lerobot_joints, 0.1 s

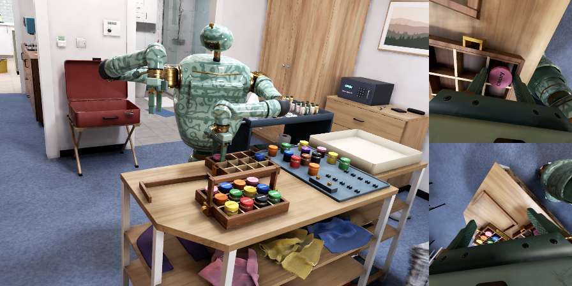R joints 112 65 -79 110 140 -126 18, 471 -331 273, 20 1 -98, -93 31 -19, 110. L joints 90 5 -92 91 115 -106 48, 433 -43 57, -1 1 -100, -95 -32 0, 55. Torso joints 296. Base. Camera 1723 -439 617, -90 26 -35, 24 97 10
{"right_j1.pos": 112.3, "right_j2.pos": 65.3, "right_j3.pos": -79.3, "right_j4.pos": 110.1, "right_j5.pos": 139.8, "right_j6.pos": -125.9, "right_j7.pos": 17.9, "right_grip.pos": 100, "left_j1.pos": 89.9, "left_j2.pos": 5.2, "left_j3.pos": -92.2, "left_j4.pos": 90.8, "left_j5.pos": 114.9, "left_j6.pos": -106.0, "left_j7.pos": 48.1, "left_grip.pos": 50, "t1.pos": 295.9, "forward.pos": 0.0, "left.pos": 0.0, "turn_left.pos": 0.0}

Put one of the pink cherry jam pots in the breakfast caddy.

{"right_j1.pos": 112.3, "right_j2.pos": 65.3, "right_j3.pos": -79.3, "right_j4.pos": 110.1, "right_j5.pos": 139.8, "right_j6.pos": -125.9, "right_j7.pos": 17.9, "right_grip.pos": 100, "left_j1.pos": 90.2, "left_j2.pos": 5.2, "left_j3.pos": -92.2, "left_j4.pos": 91.0, "left_j5.pos": 115.1, "left_j6.pos": -106.1, "left_j7.pos": 48.3, "left_grip.pos": 55, "t1.pos": 295.9, "forward.pos": 0.0, "left.pos": 0.0, "turn_left.pos": 0.0}
